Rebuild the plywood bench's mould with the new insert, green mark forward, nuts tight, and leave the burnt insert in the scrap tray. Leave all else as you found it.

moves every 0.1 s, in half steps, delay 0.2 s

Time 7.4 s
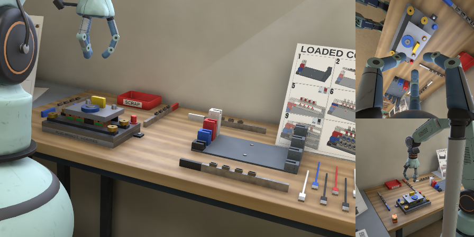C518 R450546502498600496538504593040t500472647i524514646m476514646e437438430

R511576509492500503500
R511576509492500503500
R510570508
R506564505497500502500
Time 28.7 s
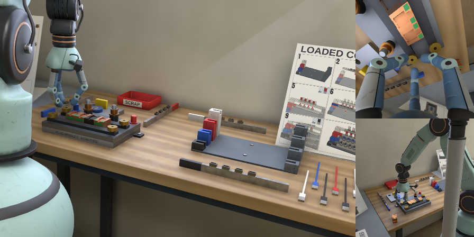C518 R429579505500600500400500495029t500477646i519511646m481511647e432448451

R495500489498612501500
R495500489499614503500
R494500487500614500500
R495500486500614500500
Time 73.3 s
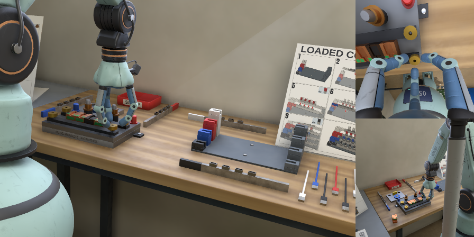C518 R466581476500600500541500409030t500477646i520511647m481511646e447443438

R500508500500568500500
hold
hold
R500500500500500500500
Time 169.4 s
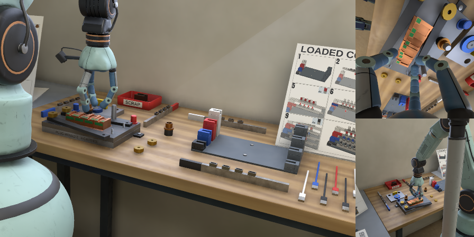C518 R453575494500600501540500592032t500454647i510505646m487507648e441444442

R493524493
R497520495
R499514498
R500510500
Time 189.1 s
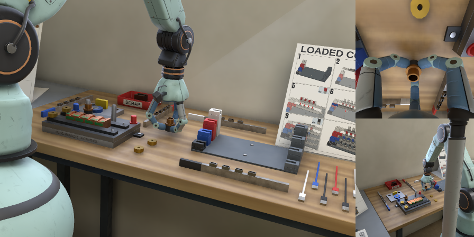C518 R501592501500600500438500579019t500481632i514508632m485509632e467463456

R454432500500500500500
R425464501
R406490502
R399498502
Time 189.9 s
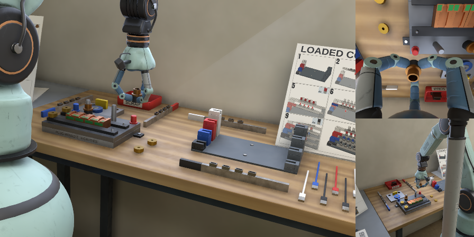C518 R475575501501600500438500579019t500481632i514508632m485509632e450449447

R474506501
R490504500
hold
hold
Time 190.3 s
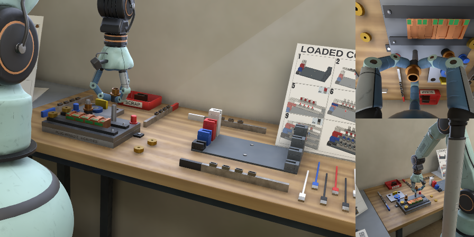C518 R463576502501600500438500579019t500481632i514508632m485509632e445447447

Ri493496496m507494495
R500504500
R498512501499500496500
R497516499
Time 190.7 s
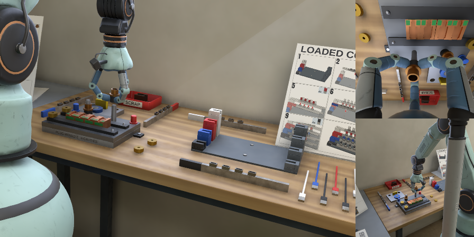C518 R463576501500600500438500579019t500481632i514508632m485508632e445447447

R499518498
R502520499499500498500
R500522500
R498526501
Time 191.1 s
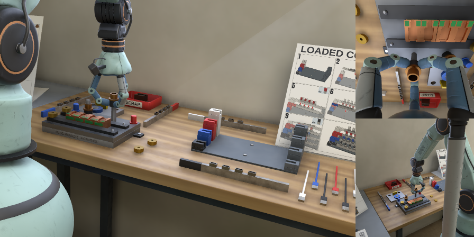C518 R463580501502600500438502579019t500481632i514508632m484508632e445449449

R500530500
R500530500
R500530500
R500524500
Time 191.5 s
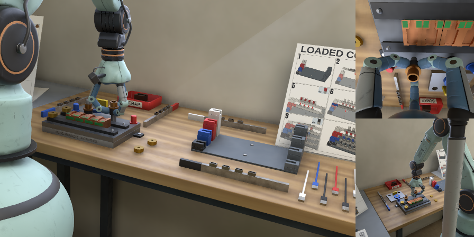C518 R463586501503600499438502579019t500481632i514508632m484508632e446451453

R500512500
Rt500506496i494495496
hold
hold
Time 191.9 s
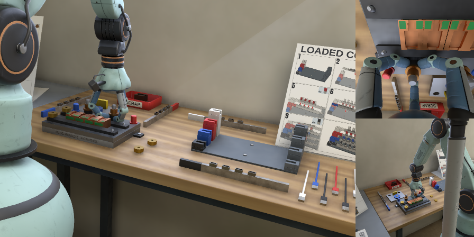C518 R463590502503600499438502579019t500481632i513508632m484508632e447454456

Rt500503499i497498499m504497498
Rt500500501i499500500m501500500
Rt500498500i502501500m498501500
Rt500496499i504502499m497502499
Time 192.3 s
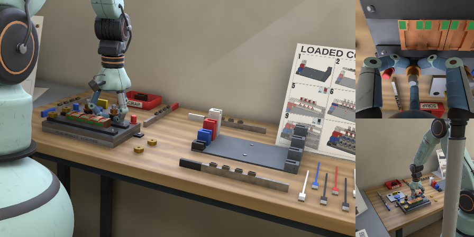C518 R463590502502600499438502579019t500481632i513508632m484508632e447454456

Rt500493500i509505500m494503500
Rt500495500i510505501m495504500
Ri509505501
Ri507504501m499501500
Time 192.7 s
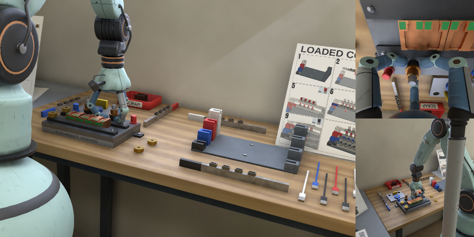C518 R463590502503600499438502579031t500475632i518511631m479511632e447454456

R499492498501500502500t500500501i506503502
R499474498501500504500
R502450499501500504500i501500501
R503428501i497498500
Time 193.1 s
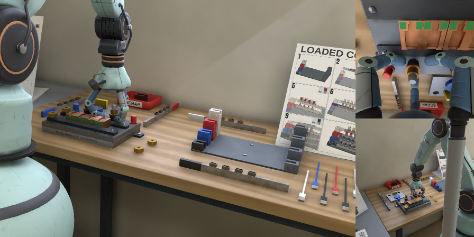C518 R462588501502600500438501579039t500473633i525515632m477513632e447454455

R500426500
R498440501i497498500
R498464501
R500486500
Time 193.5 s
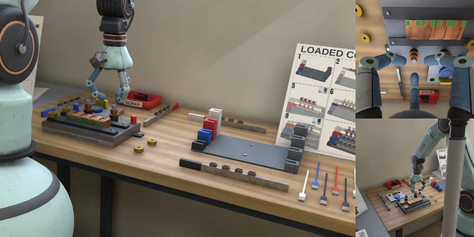C518 R463574501500600500438500579037t500474633i524514633m477513632e445447447

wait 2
R500500500
Rt500498502i502501502m498501503
Rt500487510i512507510m488507511
Rt500471515i529517516m471517516
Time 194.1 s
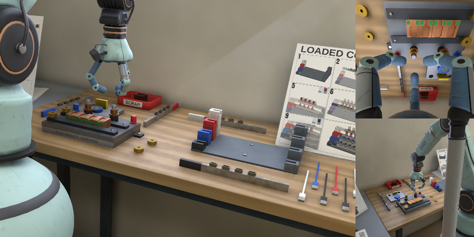C518 R463571501500600500438500579036t500474633i523513633m477513632e444445444

Rt500458511i539523511m461523511
Rt500460503i534520503m466520503
Rt500474499i521512498m479512498
Rt500488498
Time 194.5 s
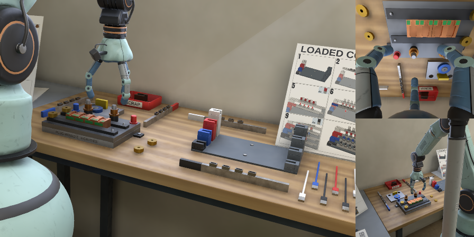C518 R463571501500600500438500579114t500437649i556533649m443533649e444445444

hold
hold
R515500490500496500500t500512500i490494500m510495500
R531500478500492500500t500513500
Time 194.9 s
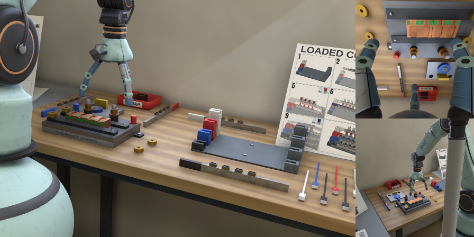C518 R463571501500600500438500579142t500418647i571541647m429541647e444445444

R553500464500486500500t500511499i491495499m509495499
R568500451500480500500t500507499i492495499m508495499
R579500443500476500500t500505500i491495500m509495500
R584502439500474500500t500505500i490494500m510494500
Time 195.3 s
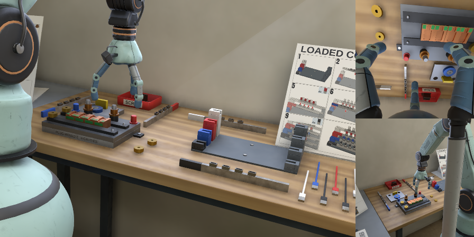C518 R471571496500600500432500573121t500432646i559534647m441534647e446444442

R578510444499474498500t500505500i490494500m510494500
R565522453499476498500t500507500i490494500m510494500
R539532473499484498500t500508500i490494500m510494500
R515536490501492497500t500508500i490494500m510494500
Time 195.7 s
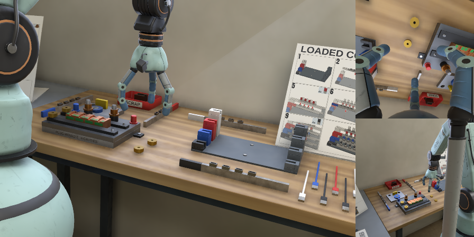C518 R488572483499600500419499559098t500439646i547527647m453527647e452444437

R502524499t500508500i490494500m510494500
Rt500508500i489494500m511494500
Rt500511500i489494500m511494500
Rt500512500i489494500m511494500
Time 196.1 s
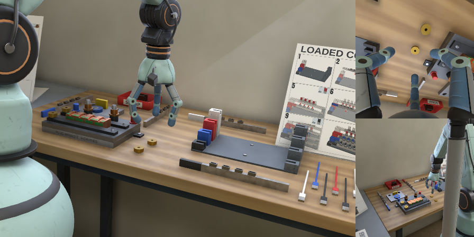C518 R492578481500600500416500554072t500449646i535520647m465520647e457446440

Rt500512500i491495500m509494500
Rt500512500i495497500m505497500
Rt500512500i497498500m503498500
Rt500501500i497498499m503498499
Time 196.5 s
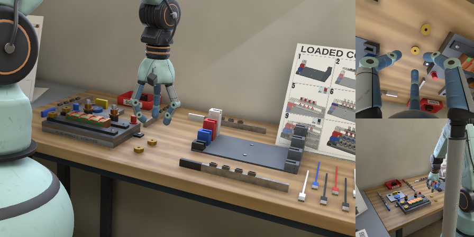C518 R492578481500600500416500554044t500464647i523513647m477513647e457446440

Rt500503499i492496497m508496497
Ri498499499m502499499
Rt500507498i495497498m505497498
Rt500509497i492495496m508495496
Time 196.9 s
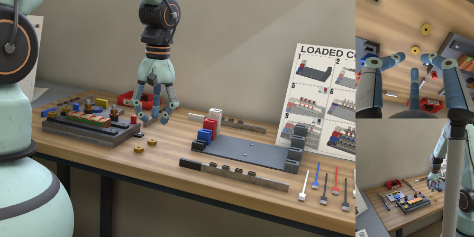C518 R492578481500600500416500554031t500471646i518510645m482510645e457446440

Rt500510497i489494495m511494495
Rt500496502i505503502m495503502
Rt500496503i510506504m490506504
hold
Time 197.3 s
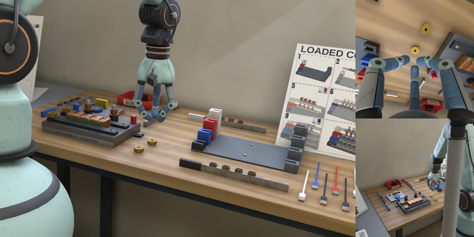C518 R492578481500600500416500554012t500481643i510506642m490506642e457446440

Ri505503502m495503502
Ri502501501
hold
hold
R500512500
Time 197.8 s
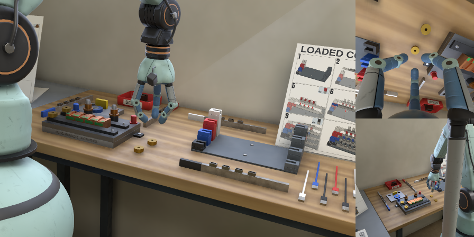C518 R492578481500600500416500554032t500476646i521512646m479512646e457446440

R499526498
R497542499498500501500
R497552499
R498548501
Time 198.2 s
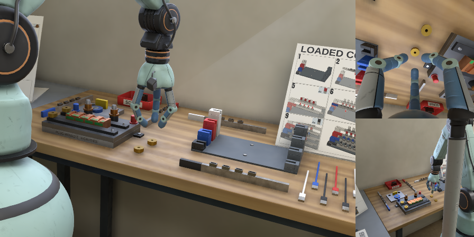C518 R491582481500600500416500554032t500476646i521512646m479512647e458448441

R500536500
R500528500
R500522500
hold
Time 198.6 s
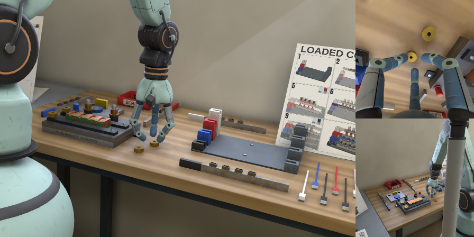C518 R491591481500600500416500554032t500476646i521512646m479512647e462453447

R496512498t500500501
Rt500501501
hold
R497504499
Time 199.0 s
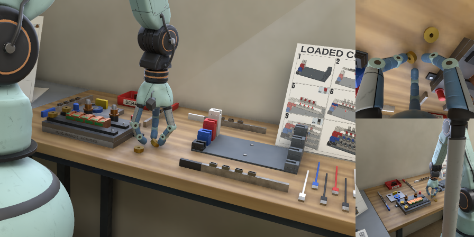C518 R491593480500600500416500554032t500476646i521512646m479512647e463454448

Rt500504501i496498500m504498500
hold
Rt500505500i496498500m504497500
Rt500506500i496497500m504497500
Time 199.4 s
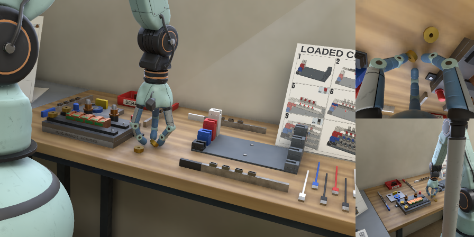C518 R491593480500600500416500554028t500478647i519511647m481511647e463454448

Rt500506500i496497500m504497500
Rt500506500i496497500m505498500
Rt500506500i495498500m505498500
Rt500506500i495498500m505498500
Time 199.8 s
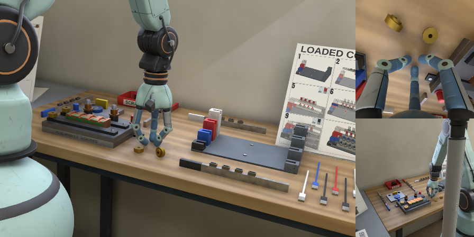C518 R491593481500600500416500554016t500485647i514508647m486508647e463455449

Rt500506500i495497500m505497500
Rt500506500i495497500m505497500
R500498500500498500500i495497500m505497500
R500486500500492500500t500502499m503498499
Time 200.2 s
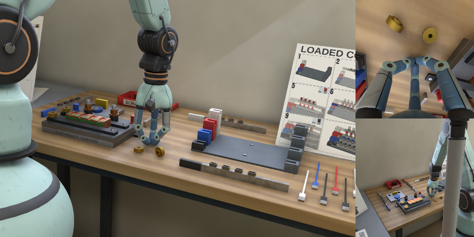C518 R491593481500600500416500554003t500492647i509505647m491505647e463455449

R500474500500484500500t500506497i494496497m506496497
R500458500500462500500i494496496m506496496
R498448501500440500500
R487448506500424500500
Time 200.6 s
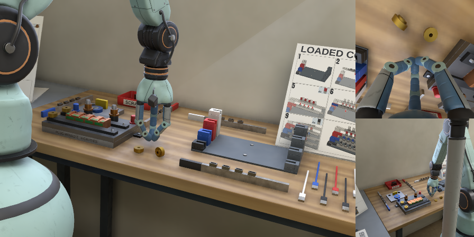C518 R491589481500600500411500545000t500494647i507504648m493505647e462453447

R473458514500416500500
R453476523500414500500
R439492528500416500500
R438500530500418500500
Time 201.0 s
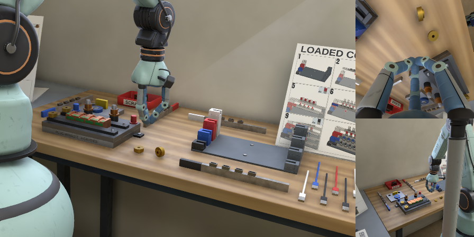C518 R487579483500600500401500489000t500494647i507504647m493504647e456447441

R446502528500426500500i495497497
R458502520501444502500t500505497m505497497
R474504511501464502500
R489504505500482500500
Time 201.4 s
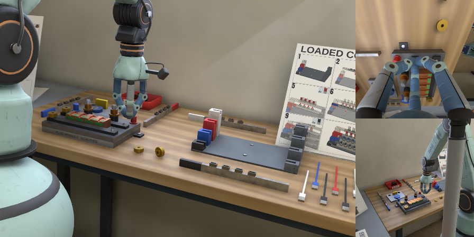C518 R474579489500600499424500436000t500494647i507505647m493505647e450446443

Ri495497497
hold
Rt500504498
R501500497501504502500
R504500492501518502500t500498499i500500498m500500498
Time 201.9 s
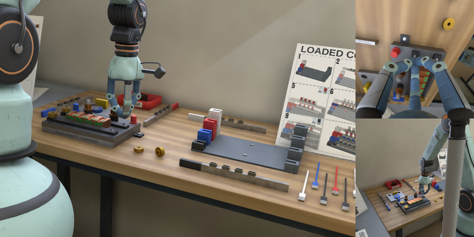C518 R472580490500600500432500427000t500494647i507505647m493505647e449446444

R510500483500538500500t500488500i509505500m491505500
R517500469500566500500t500482500i514508500m486508500
R524500457500588500500t500485500m487507501
R527498452500602500500
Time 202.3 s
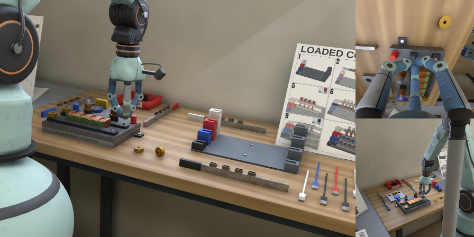C518 R473580488500600500422500438004t500490646i509506646m492506646e450446443

R528500449498608501500
R528500449498610501500t500501500i501500500m499500500
R529500451497610499500t500501500
R525504456497604499500
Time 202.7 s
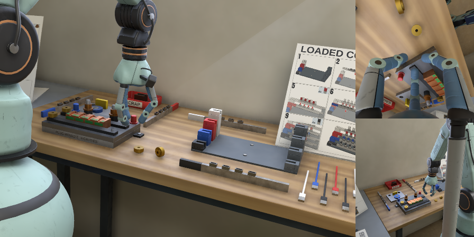C518 R478579478499600500400499505033t500475646i521513647m479512647e451444438

R520510462500596500500
R510520479500568500500
R504526492497540499500
R500518500497516499500
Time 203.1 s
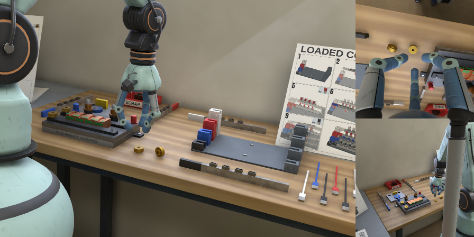C518 R484580468499600500433499574032t500476647i521512647m479512647e453443435

R501506502500504500500
R500500500
hold
R500502500
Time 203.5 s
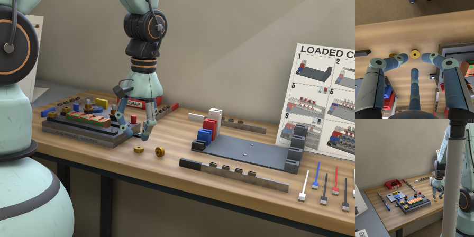C518 R484584467500600499448500585032t500476647i521512647m479512647e456445437

R497514499
R497526499502500499500
R499532498
R499534498
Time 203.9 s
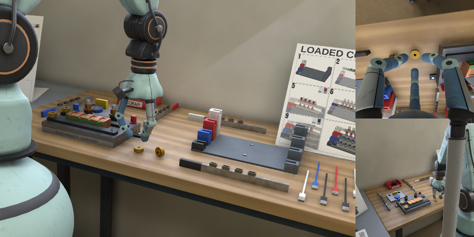C518 R484585467499600500448500585032t500476647i521512647m479512647e456445438

R500528500
R500520500
R500512500
hold
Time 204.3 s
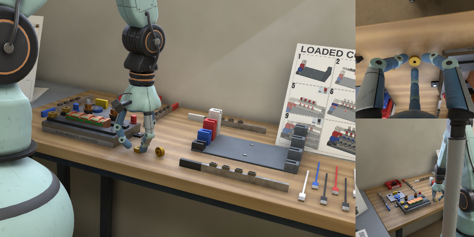C518 R484592467500600500448500585032t500476647i521512647m479512647e460449442

hold
Rt500505500i496497500m505497500
hold
Rt500505500i495497500m505497500
Rt500505500i495498500m505497500
